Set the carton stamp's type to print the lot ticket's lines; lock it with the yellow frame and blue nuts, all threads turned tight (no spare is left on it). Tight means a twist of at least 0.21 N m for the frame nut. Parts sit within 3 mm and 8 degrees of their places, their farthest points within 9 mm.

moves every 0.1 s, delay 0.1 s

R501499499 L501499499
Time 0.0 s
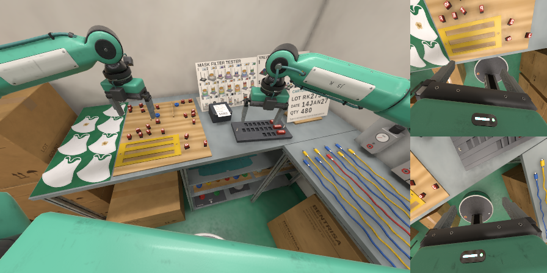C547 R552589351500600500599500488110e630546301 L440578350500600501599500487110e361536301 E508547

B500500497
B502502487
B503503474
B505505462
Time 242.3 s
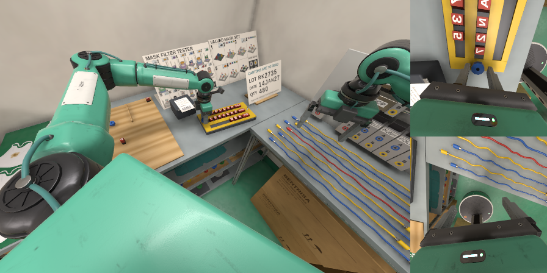C551 R593586324500600500588500452110e646545248 L500629385501600500550500413041e412552359 E529551

L500499499500439501500e503498501
L500499499501439500500
L500499499501440500500
L500499499500441500500e502501501
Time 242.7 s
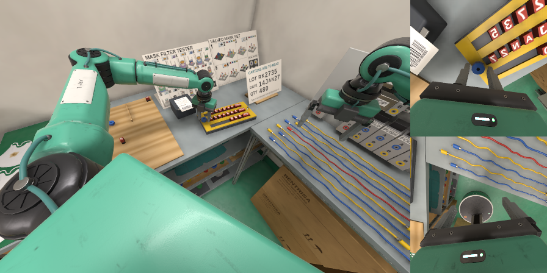C551 R593586324500600500588500452110e646545248 L500629385500600500597500474041e413551359 E529551

L500499499500450500500
L500499499500462500500
L500499498500479500500
L500499499500492500500
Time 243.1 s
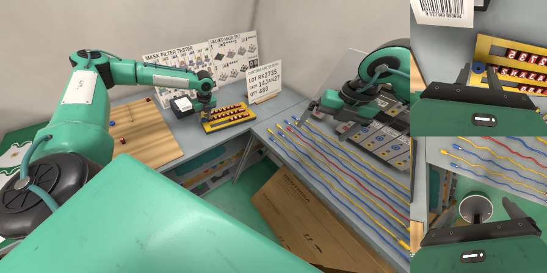C551 R593586324500600500588500452110e646545248 L500629385500600500589499545041e412552359 E529551

hold
hold
L500499498500501500460
L500498498
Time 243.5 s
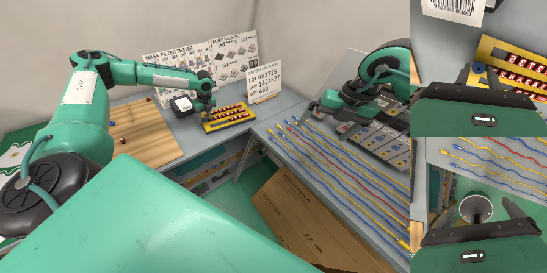C551 R593586324500600500588500452110e646545248 L500629385500600500586499551041e412552359 E529551

L501498499500500500500
hold
L501498499500502500500
L501498499500515500500e503497501
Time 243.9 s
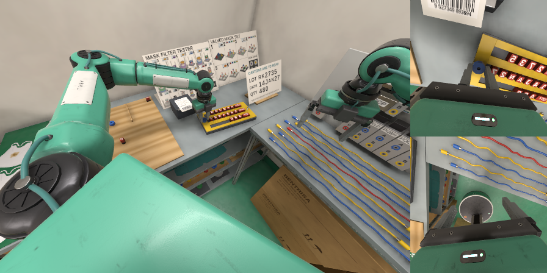C551 R593586324500600500588500452110e646545248 L500629385500600500586500551029e413552359 E529551

L500498499500529500500
L500498499500544500500
L501498499500555499500e502502501
L501498499500560499500
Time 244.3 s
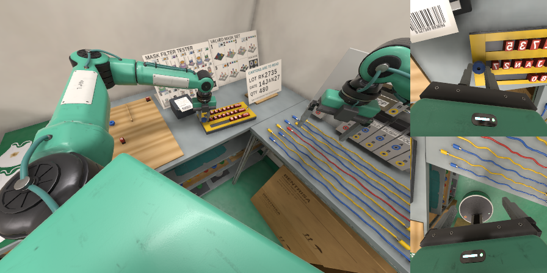C551 R593586324500600500588500452110e646545248 L500629385500600500600500504029e413551359 E529551

L501498499500561499500e503499501
L501498499500561499500
L502498499500561499500
L502498499499560499500e502501501
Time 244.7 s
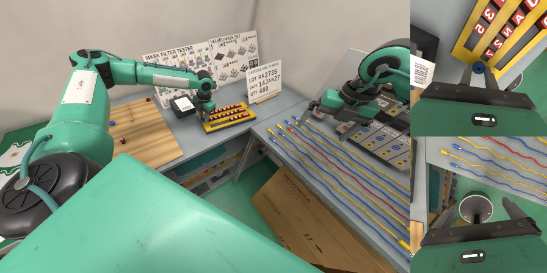C551 R593586324500600500588500452110e646545248 L499629385499600500566501424029e413551359 E529551

L502498499499560499500
L502498498499561499500e503499501
L502498498499561499500
L502498498499561499500e503500501
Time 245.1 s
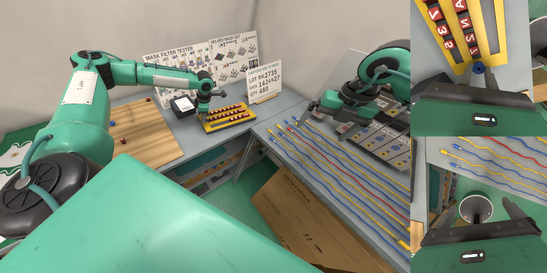C551 R593586324500600500588500452110e646545248 L499629385499600501472500404029e413552359 E529551

L502498497499561499500
L502498497499561499500
L502498497499561499500e503500501
L501498497499561499500
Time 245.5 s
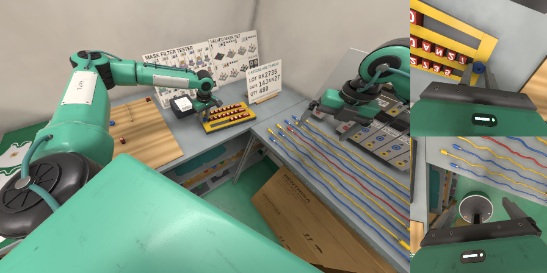C551 R593586324500600500588500452110e646545248 L499629385500600500412500452029e413552359 E529551

L501498497499561499500
L501498497499561499500e502501501
L500498496499559499500
L500498497499550499500
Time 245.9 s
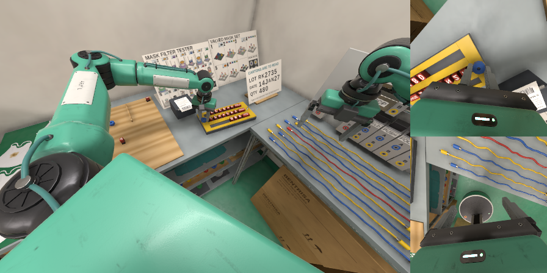C551 R593586324500600500588500452110e646545248 L499630385499600501408499538029e413553359 E529551

L500498497499538499512e500501500
L500498497499522499500
hold
L500499499499501500500
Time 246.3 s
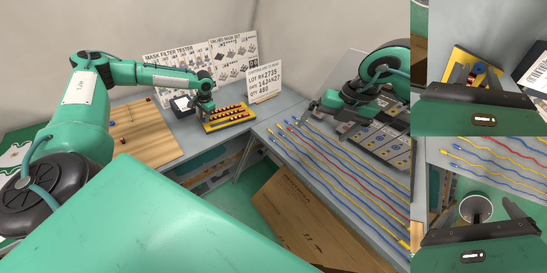C551 R593586324500600500588500452110e646545248 L500629385500600501435500576041e412552359 E529551

L500499499499498500500
L500499499500486500500
L499499499501471500500
L499499498500457500500e503499501
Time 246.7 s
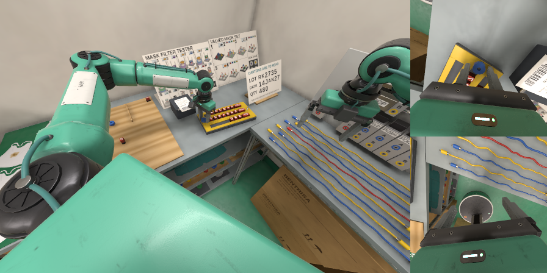C551 R593586324500600500588500452110e646545248 L499629385500600500420500561041e412553359 E529551

L500499498500447501500
L501498499500442501500
L500499499500441501500e503498501
L500499499501441500500
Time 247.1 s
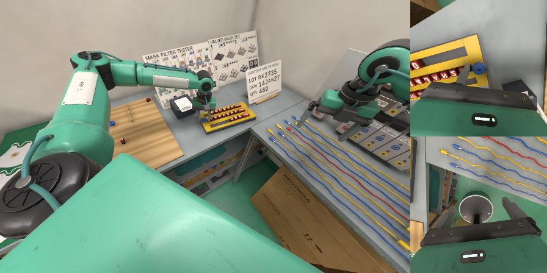C551 R593586324500600500588500452110e646545248 L500629385500600500400500494041e412553359 E529551

L500498499501442500500
L500499499500442501500e502501501
L500500499500441501500
L501499499500441501500e503498501
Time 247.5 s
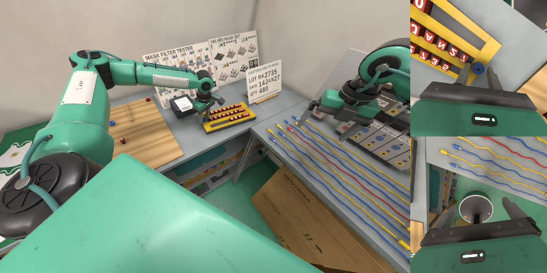C551 R593586324500600500588500452110e646545248 L500629385500600500440500420041e412552359 E529551

L500499498500441500500
L500498499500441500500
L500498499500443500500e502500501
L500499499500451501500
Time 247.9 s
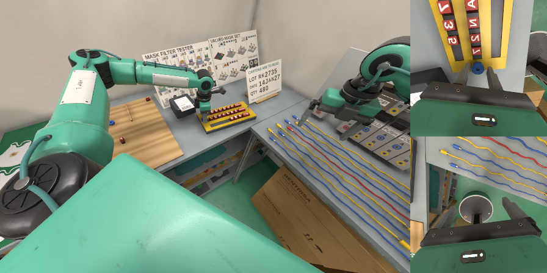C551 R593585324500600500588500452110e646545248 L500628385500600500522500403041e412551359 E529551

L500500499500463501500
L500500499500479500500
hold
hold
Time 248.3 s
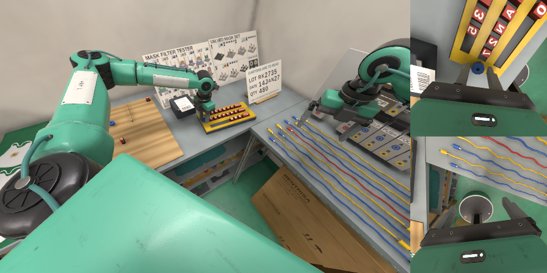C551 R593586324500600500588500452110e646545248 L500629385500600500563500422041e412552359 E529551

hold
L500499499500500500460
hold
L500499498
hold
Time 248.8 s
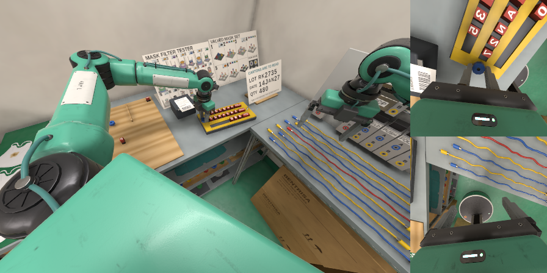C551 R593586324500600500588500452110e646545248 L500629385500600500563500423030e412552359 E529551

L500499497500508500500
L500499497500522500500e503497501
L500499497500538500500
L500499497500551500500
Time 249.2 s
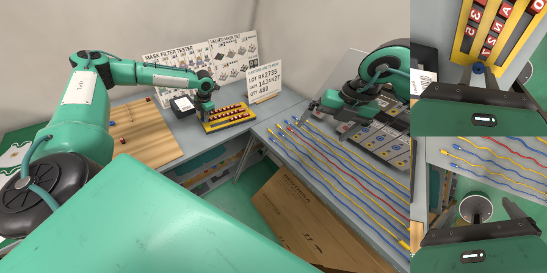C551 R593586324500600500588500452110e646545248 L500629385500600500552500414030e412551359 E529551

L500499497500558500500e502502501
L500499498500560500500
L500499498500560500500e503498501
L500499498500561499500
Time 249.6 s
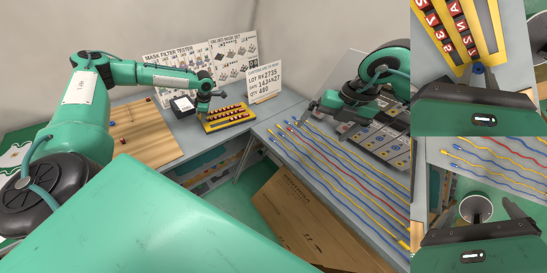C551 R593586324500600500588500452110e646545248 L500630385500600500475500403030e413552359 E529551

L500499498499554499500
L500499498500543500500
L500498498500531500500e503500501
L500498498500522500500
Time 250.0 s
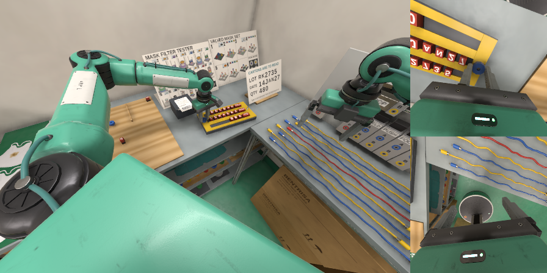C551 R593586324500600500588500452110e646545248 L500629385500600501412500453030e413552359 E529551

L500498498500517500500
L500498498500515500500
L500498498499515500500
L500498498499515500500
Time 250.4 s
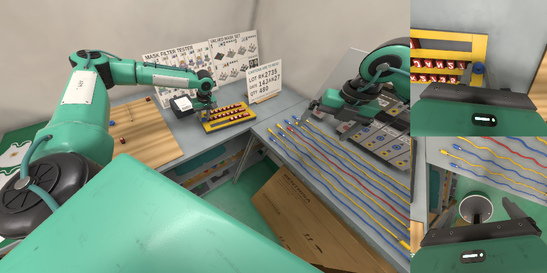C551 R593586324500600500588500452110e646545248 L499629385500600501403500477030e412552359 E529551

L500499498500516500500e503497501
L500499498500516499500
L500499498500514500500
L500499499500499500500
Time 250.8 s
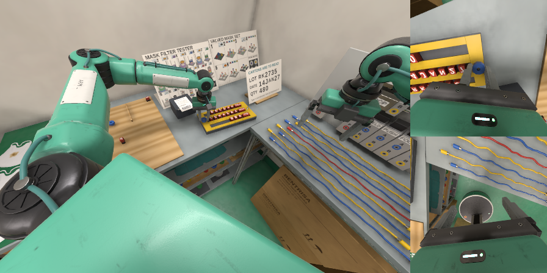C551 R593586324500600500588500452110e646545248 L499629385500600500400500499030e412551359 E529551

hold
hold
hold
hold
L500499499500503500500
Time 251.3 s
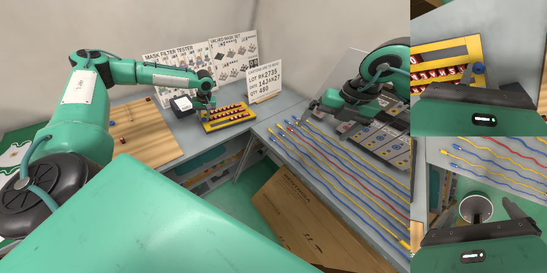C551 R593586324500600500588500452110e646545248 L499629385500600500400500496029e412551359 E529551

L500499499500507500500
hold
hold
hold
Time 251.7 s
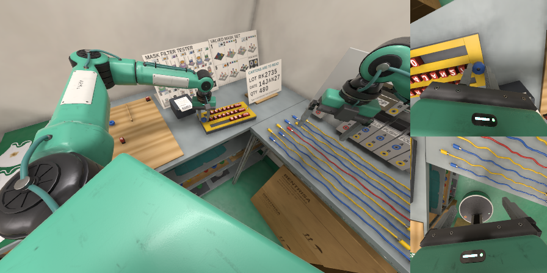C551 R593586324500600500588500452110e646545248 L499629385500600500400500501029e412552359 E529551

L500499499501502500515
hold
hold
hold
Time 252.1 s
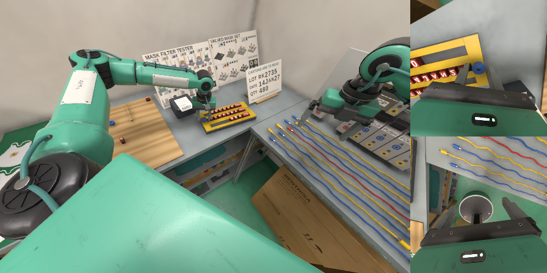C551 R593586324500600500588500452110e646545248 L499629385500600501400500502044e412551359 E529551

hold
hold
L497495497500498500500
L491492495500494500500
L478487490500486500500
